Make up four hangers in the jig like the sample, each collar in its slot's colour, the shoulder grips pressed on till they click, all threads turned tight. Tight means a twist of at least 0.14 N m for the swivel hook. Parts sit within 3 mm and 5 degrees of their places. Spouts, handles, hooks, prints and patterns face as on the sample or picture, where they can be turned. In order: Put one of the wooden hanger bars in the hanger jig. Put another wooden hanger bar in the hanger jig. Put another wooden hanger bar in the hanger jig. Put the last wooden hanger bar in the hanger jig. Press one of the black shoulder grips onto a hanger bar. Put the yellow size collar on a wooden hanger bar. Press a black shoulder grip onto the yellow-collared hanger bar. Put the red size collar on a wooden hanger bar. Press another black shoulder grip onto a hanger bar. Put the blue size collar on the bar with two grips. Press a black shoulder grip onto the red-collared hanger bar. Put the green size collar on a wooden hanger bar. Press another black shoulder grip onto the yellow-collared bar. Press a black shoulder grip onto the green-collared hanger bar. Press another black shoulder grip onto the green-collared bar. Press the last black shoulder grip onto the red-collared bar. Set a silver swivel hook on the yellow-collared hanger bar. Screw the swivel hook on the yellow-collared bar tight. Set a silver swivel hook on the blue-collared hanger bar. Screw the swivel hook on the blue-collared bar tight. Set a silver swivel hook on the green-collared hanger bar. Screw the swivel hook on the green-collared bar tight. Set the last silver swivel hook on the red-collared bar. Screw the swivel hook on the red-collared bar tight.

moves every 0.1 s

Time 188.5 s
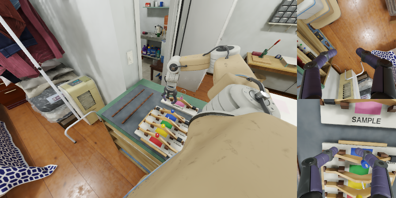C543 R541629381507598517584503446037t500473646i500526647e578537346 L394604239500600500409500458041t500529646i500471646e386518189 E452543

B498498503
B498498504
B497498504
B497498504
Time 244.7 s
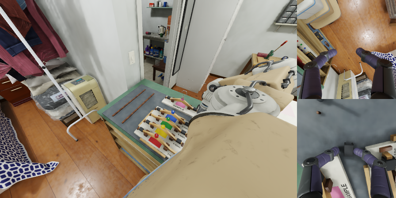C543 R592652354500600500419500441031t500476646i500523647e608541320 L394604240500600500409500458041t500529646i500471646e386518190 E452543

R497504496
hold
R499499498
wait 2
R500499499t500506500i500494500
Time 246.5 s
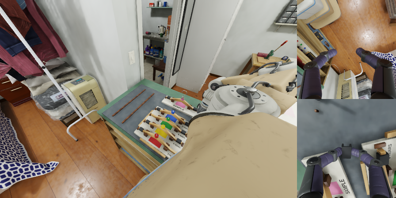C543 R590646353496600502420498440014t500485644i500515645e612540315 L394603239500600499409500458041t500529646i500471646e386518189 E452543

R465452502506495514500
R454460504504494512500
R444468507501493511500e495501510
R440475508498493508500e490505524
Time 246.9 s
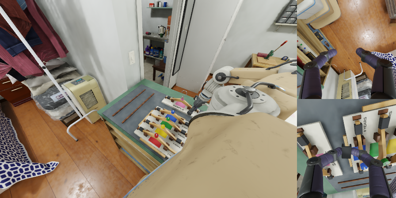C543 R572630356478597507426489434014t500485644i500515645e614537311 L394604240500600500409500458041t500529646i500471646e386518190 E452543

R439482508497493506500
R437486506496493503500
R436490507496492500500
R435496507496492498500
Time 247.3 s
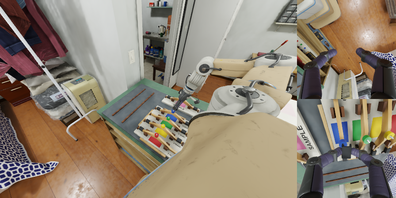C543 R546622359474597500434482427014t500485644i500515645e603538327 L394602240500600500409500458041t500529646i500471646e386517189 E452543

R436503507497493495500e442503552
R437509506499493491500e432502550
R441519505502494488500e422504544
R451526504504495485500
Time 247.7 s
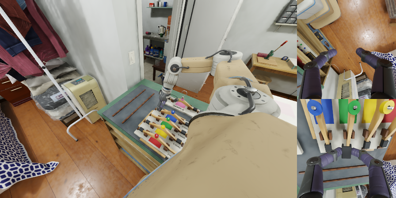C543 R521629362486599495439487421014t500485644i500515645e577541346 L394604239500600499409500458041t500529646i500471646e386518189 E452543

R469526502505496487500
R486520499504498491500
R497511498
R500503498501500499500
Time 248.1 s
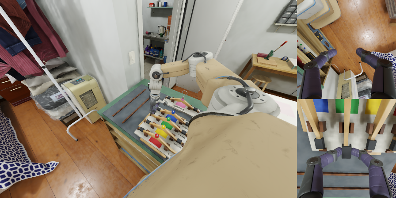C543 R513638363500600499441499419014t500485644i500515645e560545351 L394604239500600500409500458041t500529646i500471646e387518189 E452543

hold
hold
R501503500500500501500
R502509500500501502500
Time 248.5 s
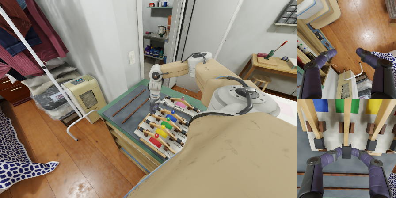C543 R513639363499600500441499419014t500485644i500515645e560545351 L394604239500600500409500458041t500529646i500471646e386518189 E452543

R502515499
R501517499500500501500
R500513498
R500507499
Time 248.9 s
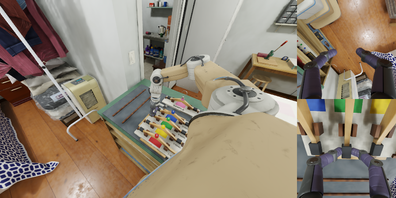C543 R513645364498600499441498419014t500485644i500515645e559548351 L394604239500600500409500458041t500529646i500471646e386518189 E452543

R500502498
hold
hold
hold
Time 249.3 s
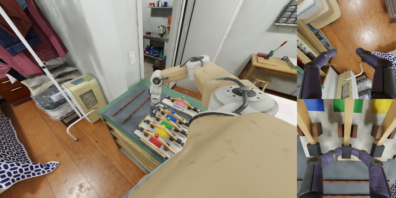C543 R513646363498600499441498419014t500485644i500515645e559549351 L394604239500600500409500458041t500529646i500471646e386518189 E452543

R500502499
R500505499
R500507499
R500508498
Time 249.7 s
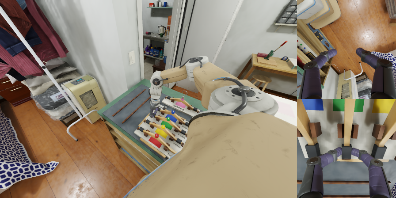C543 R513648364498600499441498419014t500485644i500515645e559550351 L394604240500600500409500458041t500529646i500471646e386518190 E452543

R500510498
R501511498
R501511498
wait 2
R501507499t500516493i500476489
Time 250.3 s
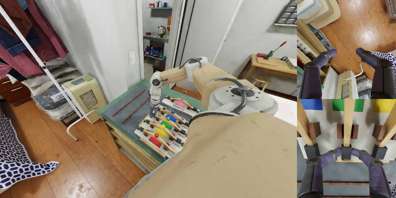C543 R513649365498600500441499419013t500485644i500514644e558550352 L394604240500600500409500458041t500529646i500471646e386519191 E452543

R501503499t500500501i500499500
R501499499t500498500i500502500
R501496499t500496500i500503500
R501496498t500493500i500507501
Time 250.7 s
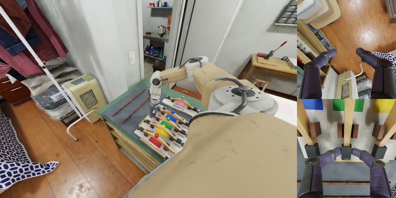C543 R513648364498600499441498419020t500481644i500517644e558550351 L394604240500600499409500458041t500529646i500471646e386518190 E452543

R501496498t500492501i500509502
Rt500495502i500507502
hold
Rt500499501
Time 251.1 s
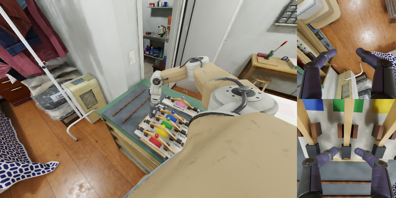C543 R513647364498600499441498419035t500474646i500525646e559549351 L394604239500600500409500458041t500529646i500471646e386518189 E452543

R500492499i500501500
R502484499500499500500
R512472501501494500500
R525462504502487499500
